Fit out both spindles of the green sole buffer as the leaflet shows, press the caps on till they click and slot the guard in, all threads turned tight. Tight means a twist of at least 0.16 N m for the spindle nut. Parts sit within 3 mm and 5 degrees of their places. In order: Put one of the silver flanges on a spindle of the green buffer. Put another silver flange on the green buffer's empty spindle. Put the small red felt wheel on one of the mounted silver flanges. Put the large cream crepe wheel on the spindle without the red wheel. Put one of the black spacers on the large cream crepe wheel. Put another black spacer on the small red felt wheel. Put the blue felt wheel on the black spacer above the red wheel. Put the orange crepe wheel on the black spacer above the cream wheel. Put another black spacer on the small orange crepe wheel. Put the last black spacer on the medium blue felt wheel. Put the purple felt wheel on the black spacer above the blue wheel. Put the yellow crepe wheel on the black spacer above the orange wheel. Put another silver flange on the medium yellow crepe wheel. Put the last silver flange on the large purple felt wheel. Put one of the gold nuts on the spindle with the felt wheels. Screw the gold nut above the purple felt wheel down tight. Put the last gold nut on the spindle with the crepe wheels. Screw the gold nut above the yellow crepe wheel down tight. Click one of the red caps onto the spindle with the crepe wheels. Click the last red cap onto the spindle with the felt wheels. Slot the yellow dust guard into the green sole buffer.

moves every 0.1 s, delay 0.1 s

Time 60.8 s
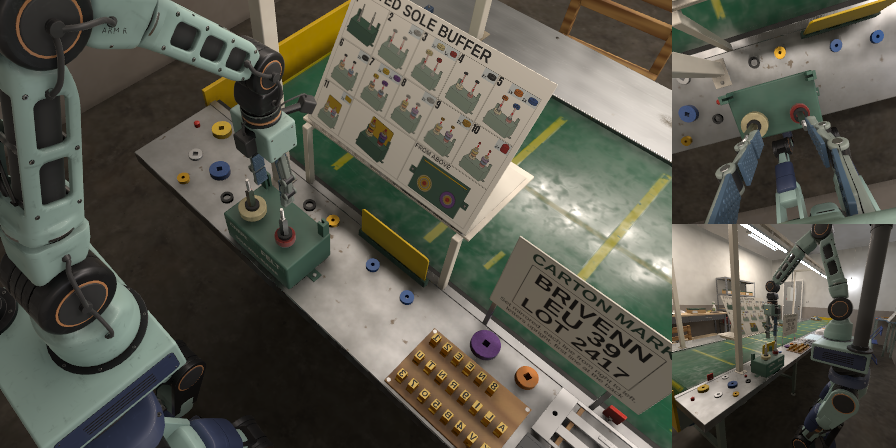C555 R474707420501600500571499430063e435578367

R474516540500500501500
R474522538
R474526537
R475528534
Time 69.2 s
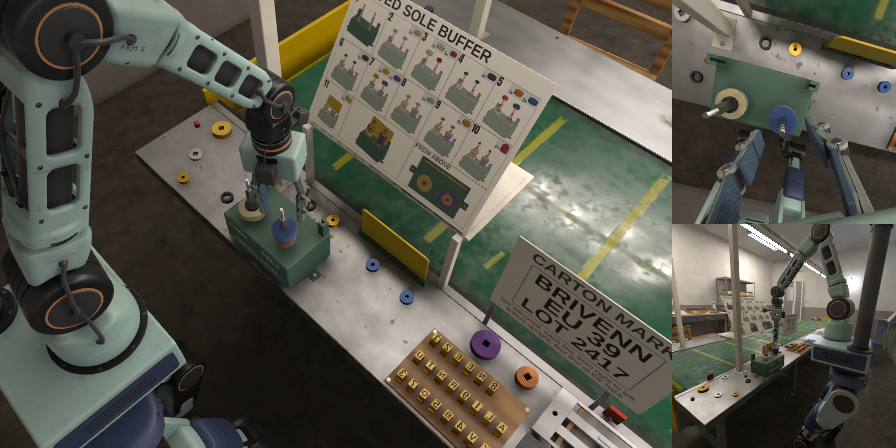C555 R482710408501600502596499473055e439578361

R534486481501504499500
R543496476502505499500
R547503474502506499500
R548507473502506499500
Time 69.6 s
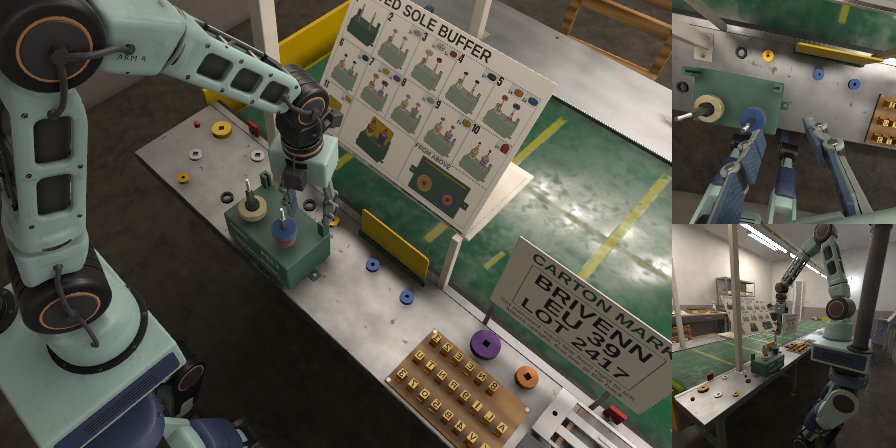C555 R499707398502600504594499466055e443578358

R548509473501506499500
R546511474501505498500
R547513474502505498500
R545515475502506498500e532515491
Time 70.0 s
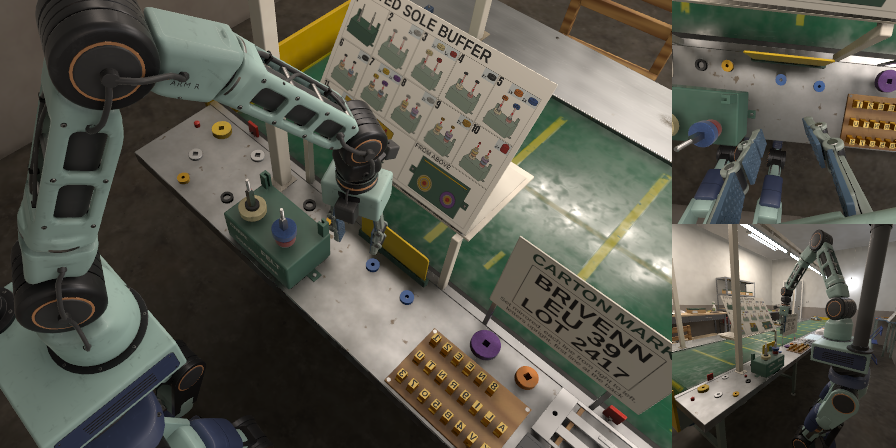C555 R520711386504600507591499458055e456584356

R545517475502506498500e533517491
R545518475502506498500e532519492
R545519476502506498500
R545521476501506498500
